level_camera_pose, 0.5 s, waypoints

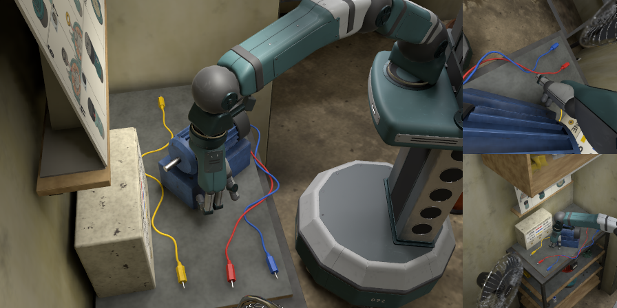R -61 715 579, -35 82 45, 20 54 -82, 0, tips 64 96 80, 23 80 104, 5 84 111. Base. Camera 781, 0 74 67, 100 0 0
R485679395465582545520554418000t500500500i500500500m500500500 B500500500

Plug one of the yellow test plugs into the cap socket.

R484680396468583545508550414000t500501499
